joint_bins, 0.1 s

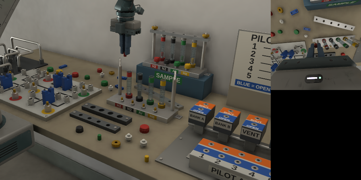R joints 9 29 -18 85 9 68 -28, 570 -202 1037, 0 0 -100, 0 -100 0, 11. Torso joints 490. Base. Camera -357 -849 1369, 77 49 -40, 55 -83 3

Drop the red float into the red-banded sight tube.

133 126 127 133 128 125 121 18 128 128 128 128
